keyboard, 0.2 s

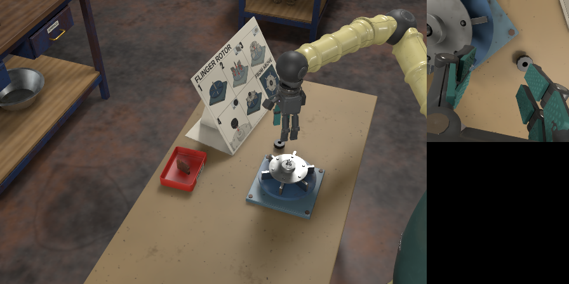R 198 1058 1130, 0 100 0, -21 0 98, 64. Base. Camera 2030, -1 70 71, 100 2 0

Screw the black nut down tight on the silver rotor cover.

> a1 f31 w39 q1 x3
